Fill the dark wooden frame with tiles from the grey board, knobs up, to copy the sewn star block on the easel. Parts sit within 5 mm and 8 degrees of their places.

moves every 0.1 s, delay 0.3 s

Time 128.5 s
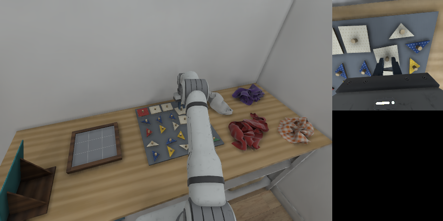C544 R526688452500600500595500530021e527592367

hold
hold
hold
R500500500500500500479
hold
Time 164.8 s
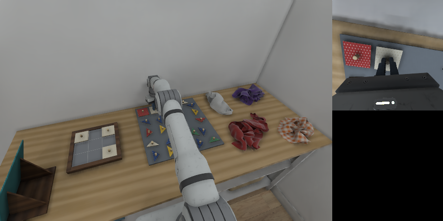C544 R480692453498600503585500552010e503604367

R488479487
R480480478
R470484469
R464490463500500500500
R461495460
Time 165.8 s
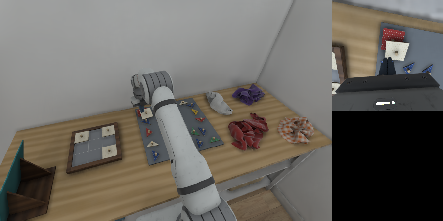C544 R459679431499600503585500552000e492577354

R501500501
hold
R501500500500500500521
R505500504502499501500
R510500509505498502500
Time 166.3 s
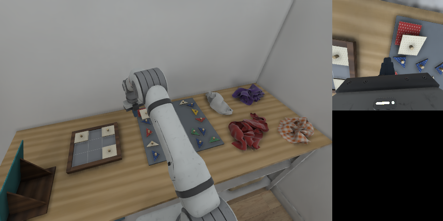C544 R452680424498600503585500552000e488573351

R520501518510497503500
R529503526513496504500
R529504526514495504500
R524504522514496504500
R514503513510497503500
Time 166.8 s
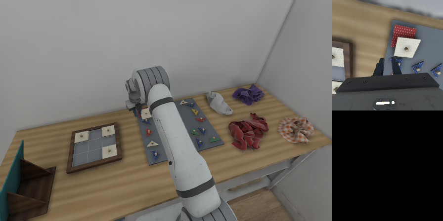C544 R456680428496599511584498554021e491571351

R506502506506498502500
hold
hold
hold
R500505501
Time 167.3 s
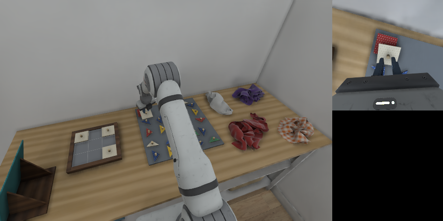C544 R466682437488595529581492559021e498568352

R499510503
R499513505
R499513505
R499511503
R499508502
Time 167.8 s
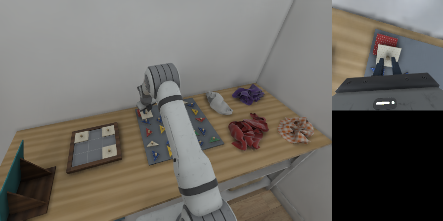C544 R466685439488595530580491559021e498570353

R499504501
hold
hold
hold
R500499500500500499479
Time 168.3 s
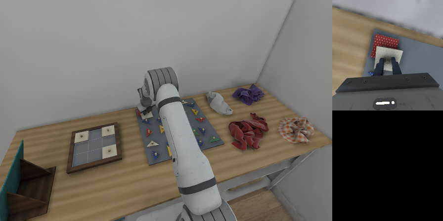C544 R466690440488595530580491559021e497575355

hold
R500500500
hold
hold
hold
hold
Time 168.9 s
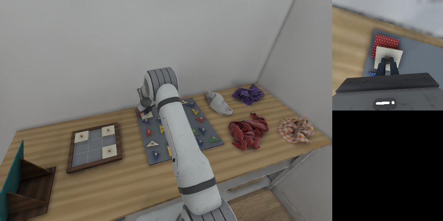C544 R466689440489595530580491559011e497575355

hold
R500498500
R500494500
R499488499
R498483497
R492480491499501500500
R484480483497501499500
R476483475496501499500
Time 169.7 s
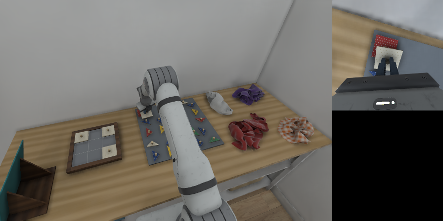C544 R465686440489595530580491559010e497573354

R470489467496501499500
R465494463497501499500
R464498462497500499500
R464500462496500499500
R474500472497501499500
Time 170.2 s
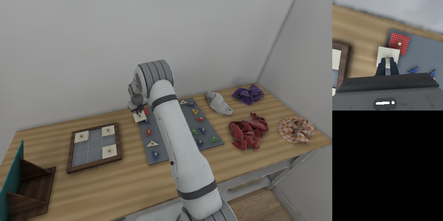C544 R454678427491596526581493558010e492565347

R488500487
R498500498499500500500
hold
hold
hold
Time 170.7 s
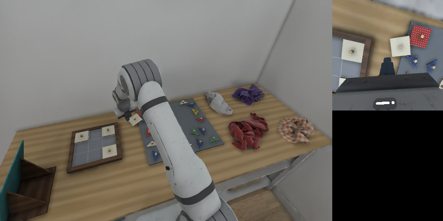C544 R441678414493597522582493557000e484561341

R502500505499499498521
R504502511498497495500
R506506520497496491500
R509509527496495488500
R509513527495494487500
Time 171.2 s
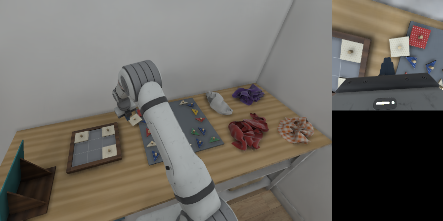C544 R441678415494598521581493558000e483562341

R508515522496494488500
R505512513498496491500
R502507505499498495500
hold
hold
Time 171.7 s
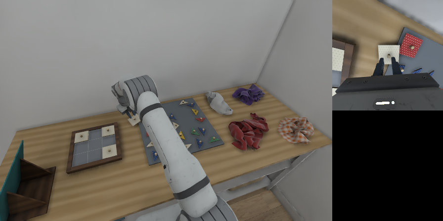C544 R446684427513598513572481567021e480579350

hold
R501505500
R502511500501500499500
R503514500
R503514500
R503511501
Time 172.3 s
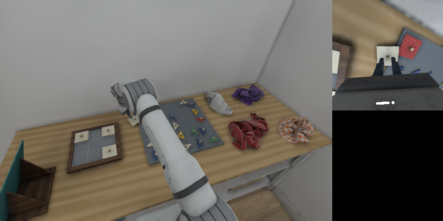C544 R446686428516598513571480568021e479583351

R502508501
R501504500
hold
R500500500
hold
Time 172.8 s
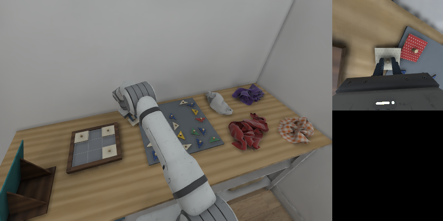C544 R447692428517598513570479568021e478587352

R500500500500500500479
hold
hold
hold
hold
hold
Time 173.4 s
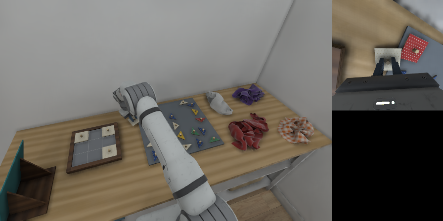C544 R447693429517598513570478568021e478587353

R500499500
R500495500
R500490499
R499484497500501500500
R495480494500502501500
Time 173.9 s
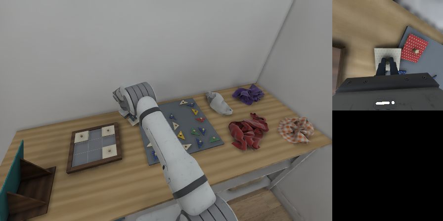C544 R447693429517598513570479568011e478587353

R488477487499503502500
R481479478499504502500
R474484468499504503500
R469490462498505503500
R466495459498505503500
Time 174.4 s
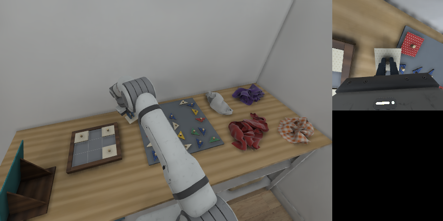C544 R444683424515598512573480565011e478581350

R465499459498505503500
R465500459498505503500
R465500458498505503500
R465500458499505503500
R466499459499505503500
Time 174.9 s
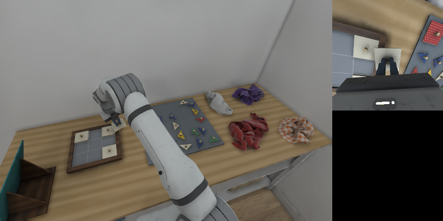C544 R427680404511599509580486559011e471572340

R466500459498505503500
R465500459498505503500
R465502458498505503500
R466503459498505503500
R467505460498505503500
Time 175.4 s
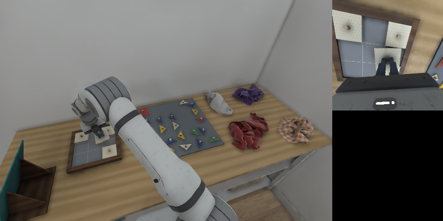C544 R408680381507600505586491551011e462569329

R469507463498504503500
R475508470498504503500
R482507479498504502500
R490505489498503502500
R496504495499502501500
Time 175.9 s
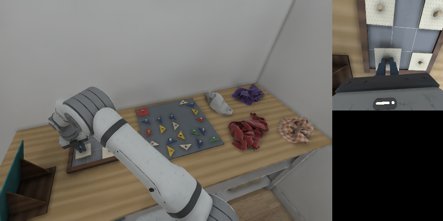C544 R390682360502600502590497544011e454570319

hold
hold
hold
R501504500
R501508499
R501509499
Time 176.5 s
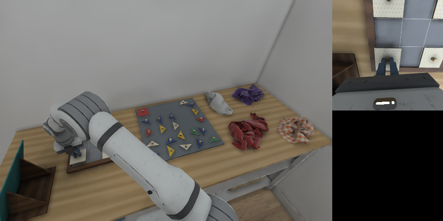C544 R386685356500600500592500540011e451572317

R500508499
R500507500
R500505500
R500504499
R499503498
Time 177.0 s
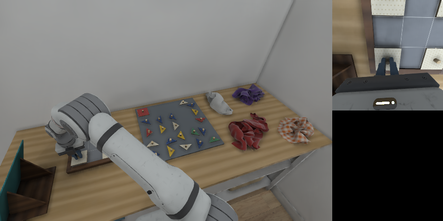C544 R387688355501600500592500540011e450574317

R499502499
hold
hold
R500501500500500500511
hold
hold
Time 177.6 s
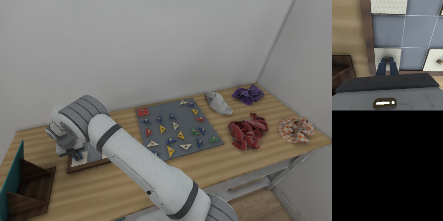C544 R386690355500600500592500540011e449575318

hold
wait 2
R500499500
R500496500
R500490500
R500485499
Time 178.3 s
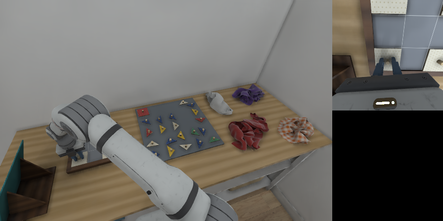C544 R386690355500600500592500540022e449575318

R503483500500499500500
R509484501500497500500
R520487503500496500500
R531490505500496500500
R541494506500495500500
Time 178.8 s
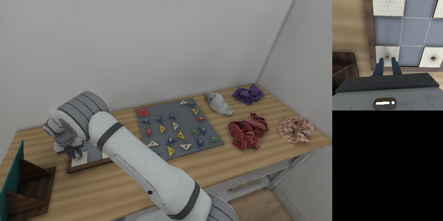C544 R387684355500600500591500541022e451572317

R548497507500495500500
R552499507500495500500
R553500507500495500500
R553500507500495500500
R552499507500495499500
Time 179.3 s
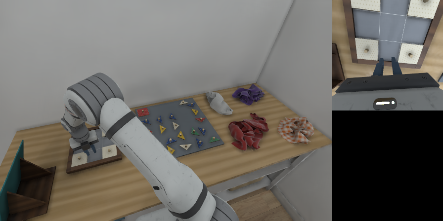C544 R405681358500600500588500548022e461560318

R552499507500495499500
R552500507500495499500
R553500508500495500500
R553499508500495500500
R552499507500495499500
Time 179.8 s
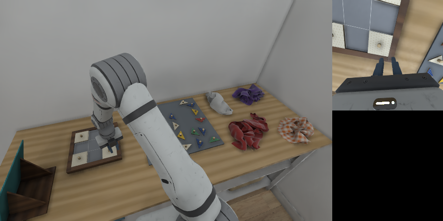C544 R436681362500600500582500557022e475550321

R552500507500495499500
R552500507500495499500
R552499507500495500500
R552500507500495500500
R553500508500495499500
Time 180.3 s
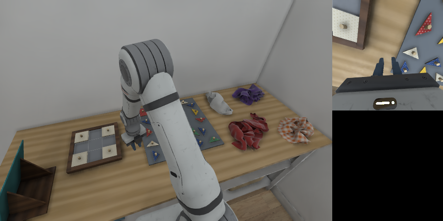C544 R465681366500600500577500564022e490543325

R553500508500494499500
R552500507500494499500
R552501507500495499500
R552502508500495500500
R551505507500495500500
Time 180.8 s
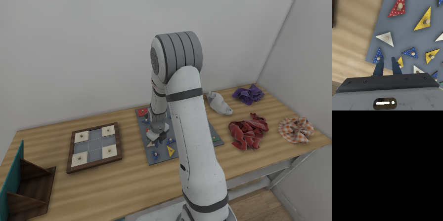C544 R493681370500600500569501572022e506540329

R550508507500495499500
R543509506501495499500
R532509505501496499500
R520508503500497499500
R509506501500498500500
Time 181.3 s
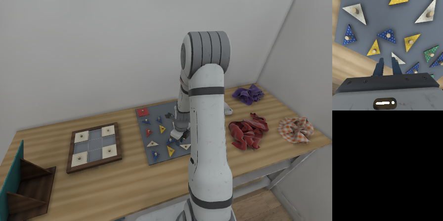C544 R520683374500600500562501578022e522541333

R503504500500499500500
hold
hold
hold
R500504501
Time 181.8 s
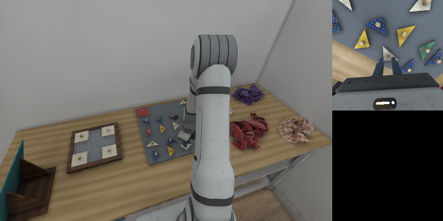C544 R528687375500600500559500581022e528544336

R500508501
R500511500
R499511500
R499509500
R500506500
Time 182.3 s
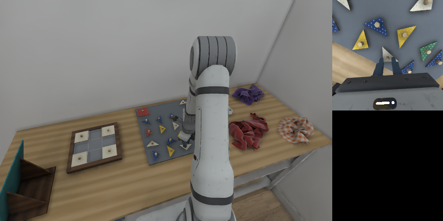C544 R528688376500600500559500581022e528545338

hold
R500501499
hold
R500500500
R500500500500500500478
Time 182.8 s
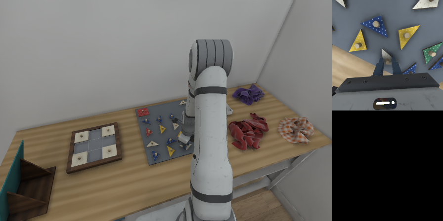C544 R528693376500600500559500581022e528548341

hold
hold
hold
hold
hold
R501499500
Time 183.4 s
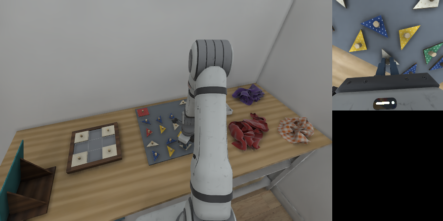C544 R528693376500600500559500581011e528548341

R501495500
R500490500
R497484500500499500500
R493480501
R483478504500499500500
R472480506500498500500
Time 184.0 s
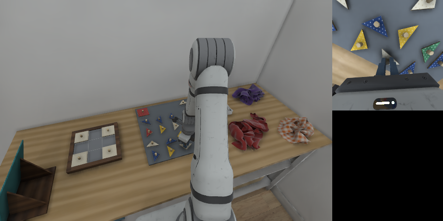C544 R528690376500600500559500581011e528546339

R461485508
R453491509500498500500
R449496510500498500500
R448499510500498501500
R448500510500498501500
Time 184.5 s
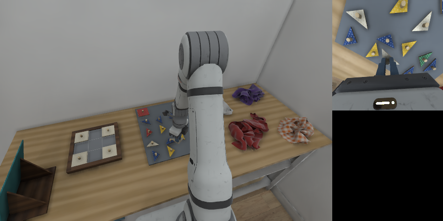C544 R513680378500600500557500582011e521541333

R448500510500498501500
R448501510500498500500
R448500510500498500500
R448500510500498501500
R449500510500498501500
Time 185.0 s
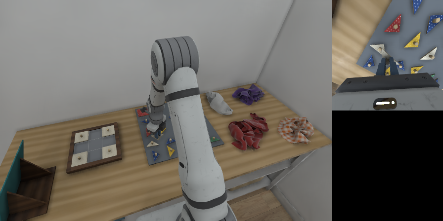C544 R485680384500600500553500585011e505544334

R449500510500498500500
R448500510500498500500
R448500510500498501500
R449500510501498501500
R449500510501498501500
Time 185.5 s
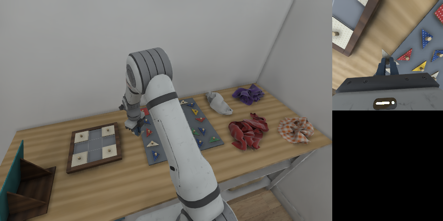C544 R457680389501600500550500587011e490552335

R448500510500498500500
R448500510500498500500
R448500510500497501500
R449501510
R449503510500498500500
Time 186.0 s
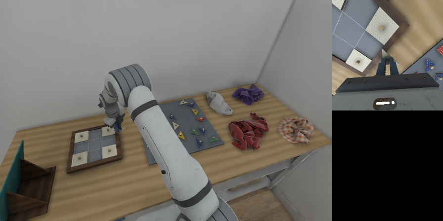C544 R429680394501600500547500588011e476563337

R450506509501498500500
R453508509501498501500
R463507508500498501500
R473507506
R485506503501499501500
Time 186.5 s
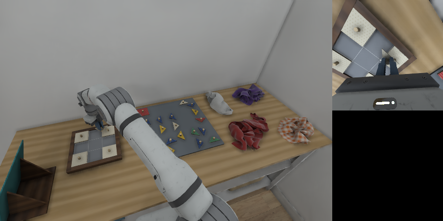C544 R402681399501600500543500590011e462583339

R494504501
hold
R500500500500500500500
hold
hold
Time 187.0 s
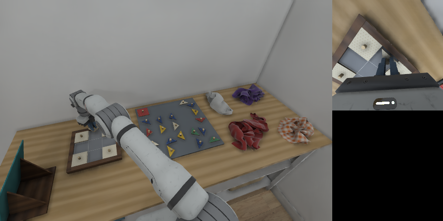C544 R391685401500600500541500591011e456600340

R500503500
R500506500500499500500
R500508500
R500508500
R500507500
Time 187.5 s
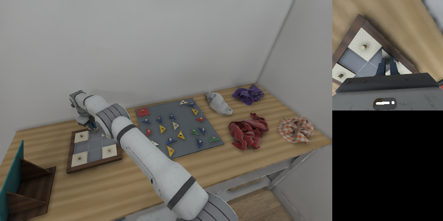C544 R391686401500600500541500591011e456601340

R500505500
R500503500
R500502500
R500501501
hold
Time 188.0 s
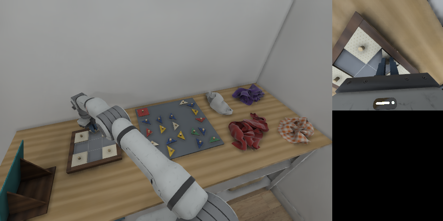C544 R391689401500600500540500592011e456604340

hold
hold
R500500499500500500511
hold
hold
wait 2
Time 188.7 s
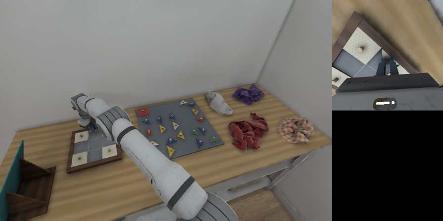C544 R391690402500600500540500592011e456604340

hold
R500497500
R500494500
R500490500
R500486500
R503484500500501500500
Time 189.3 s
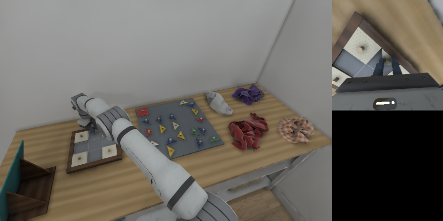C544 R391689402500600500540500592022e456604340

R510484501500503500500
R521486502500505500500
R533490503500507500500
R543494504500507500500
R550497505500507500500
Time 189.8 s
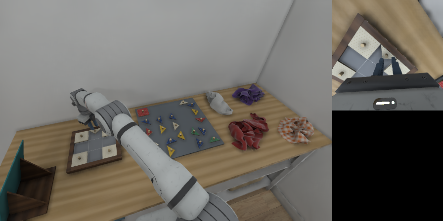C544 R394682402500600500543500590022e457598340

R554499506499507500500
R555499506499508500500
R555499506500508499500
R555499505500507499500
R555500505500507500500
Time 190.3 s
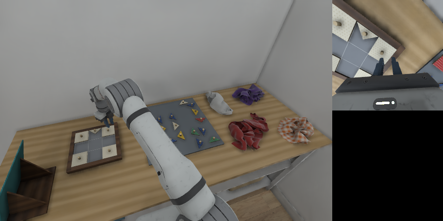C544 R419680405499600500555501584022e469578341

R555500506500507500500
R555499505500507499500
R554499505500507499500
R554499506500507500500
R555500506500507500500
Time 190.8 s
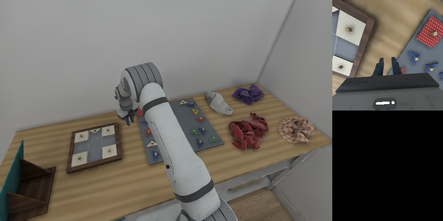C544 R449680408499600500566500575022e484565344

R555500505500507499500
R554499505500508499500
R554501506500508500500
R555503506500507500500
R554506505500507499500
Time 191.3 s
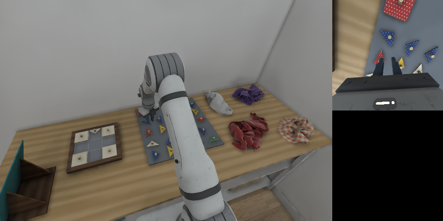C544 R479680411500600500575500566022e500559346

R551508505500507499500
R544510504500507500500
R534511504500507500500
R522510502500505500500
R510507501500503499500
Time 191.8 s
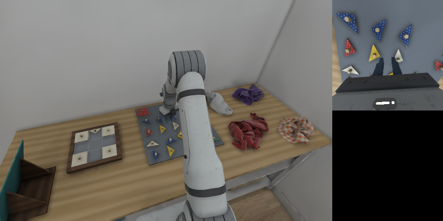C544 R507683414500600500584500555022e515558349

R503504500
R500501500
R500500500500500500500
hold
hold
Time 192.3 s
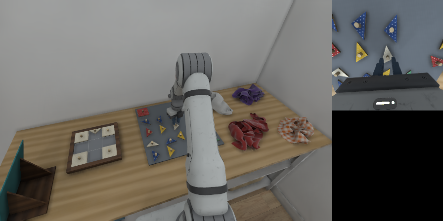C544 R515687415500600500587500549022e521561352

R500503500
R500507499
R500510499
R500511500
R500509500
R500506500
hold
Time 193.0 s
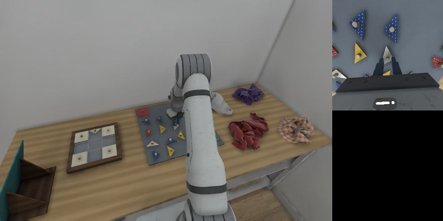C544 R515689415500600500587500549022e520562353

R500501500
hold
hold
R500499500500500500478
hold
hold
